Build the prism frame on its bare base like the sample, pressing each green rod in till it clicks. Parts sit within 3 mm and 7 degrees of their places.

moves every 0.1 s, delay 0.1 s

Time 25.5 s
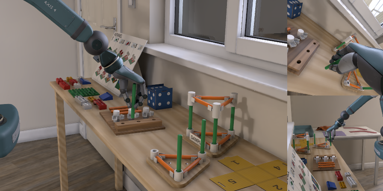C516 R494591537500600501599500517003t515540624i525556626m506558625e394488516

R522507447500512500500
R522509447499512499500
R521510448499511499500
R519512451500510500500
R517514457500509500500
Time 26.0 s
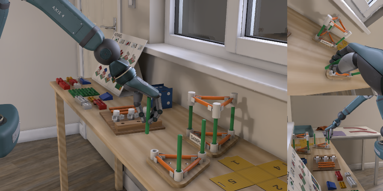C516 R505595511500600500600500495003t515540624i525556626m506558625e404490512

R512514469500506500500
R506511481499503499500
R502506491499501499500
hold
hold
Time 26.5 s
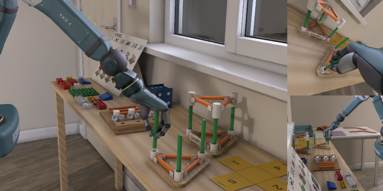C516 R510600500500600500599500487003t515540624i525556626m506558625e412493509

hold
R499501499499499498500
R498504499497498496500t501509497m499494497
R498510500498498496500
R499514501499499498500
R499517500
